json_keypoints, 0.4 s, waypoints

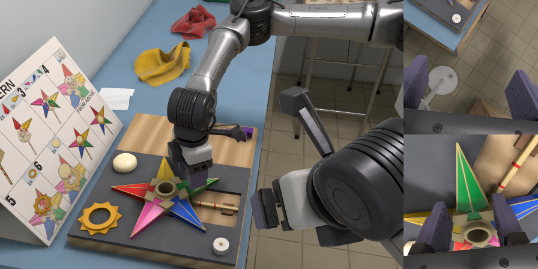R 537 -16 92, 0 0 -100, -42 91 0, 50. L 391 290 349, 14 -56 -82, -97 -25 0, 94. Base. Camera 500 608 713, 2 -77 -63, -100 -3 0
{"right": {"points": [537.7, -16.4, 212.2, 552.0, -48.2, 92.2, 522.6, 15.3, 92.2]}, "left": {"points": [373.8, 356.9, 447.0, 335.3, 276.2, 348.7, 445.8, 304.2, 348.6]}, "base": [0.0, 0.0, 0.000]}

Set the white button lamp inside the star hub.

{"right": {"points": [538.3, 3.9, 238.4, 526.0, -30.7, 118.9, 525.5, 39.3, 119.2]}, "left": {"points": [374.5, 356.7, 446.3, 335.7, 276.3, 348.0, 446.2, 304.2, 347.6]}, "base": [-0.8, 0.1, 0.000]}
